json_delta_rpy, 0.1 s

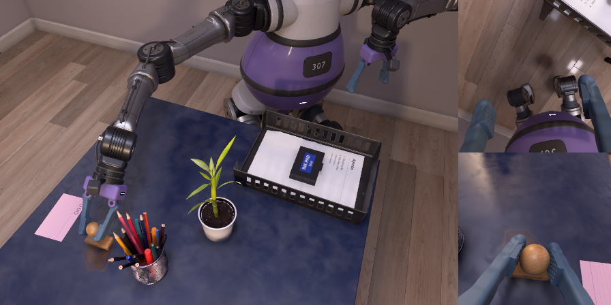R 557 -846 64, 54 -54 -64, -71 -71 0, 23. L 439 -32 158, 0 0 -100, 0 -100 0, 100. Camera 1072 -725 807, -62 26 -74, 39 92 0

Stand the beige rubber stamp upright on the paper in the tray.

{"right": {"position": {"x": -4.8, "y": 8.3, "z": 8.9}, "grip": 0.14}}
